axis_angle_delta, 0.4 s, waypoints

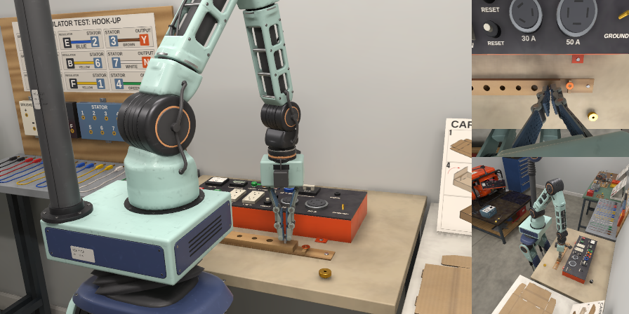R 324 -124 48, 0 0 -100, 26 -97 0, 5. Base. Camera -700 -516 560, 86 43 -28, 43 -90 -6

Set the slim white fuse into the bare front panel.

position: 0.2 0.0 2.8; gripper: 0.2
base: 0.0 0.0 0.0
